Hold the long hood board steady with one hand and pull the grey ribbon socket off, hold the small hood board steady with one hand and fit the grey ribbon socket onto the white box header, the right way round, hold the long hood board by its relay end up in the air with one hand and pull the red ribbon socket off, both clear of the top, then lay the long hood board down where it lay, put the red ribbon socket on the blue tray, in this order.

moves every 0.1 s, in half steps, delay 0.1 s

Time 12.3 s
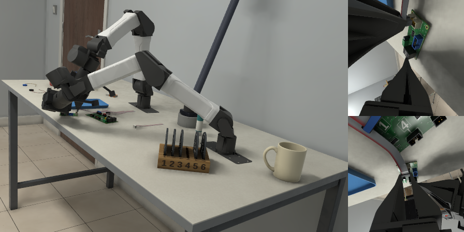C514 R413588587457589486525497403016 L401587580443544570507587451000

R487516494
R487516494498500500500
hold
R489512494
hold
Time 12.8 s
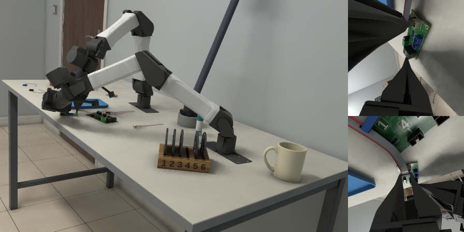C514 R412589587457590487524497403016 L401587580443544570507587451000

hold
R491506493498498502500
R489502492497496504500
R489500492
R487500492497494504500
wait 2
R489490492495496503500
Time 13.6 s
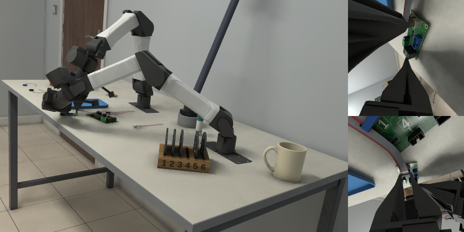C514 R412589587457589487525498403016 L401587580443544570507587451000

R491480495493498505500
R491478495
hold
R491478495
hold
hold
R493480495495496505500
R492482497
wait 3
R492480497
R493480495
hold
R491478495
hold
hold
R491492493495496503500
R489506492498496502500
R489510492498498500500
R493518493500498498500
R510534503505496493500
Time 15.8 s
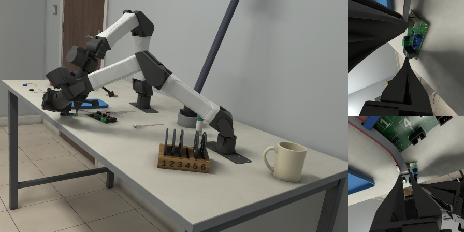C514 R412589587457589486527498404016 L401587580443544570507587451000

R528550516512492488500
R544562527517492480500
R559576537520490473500
R570586549525492467500
R578596558528492462500
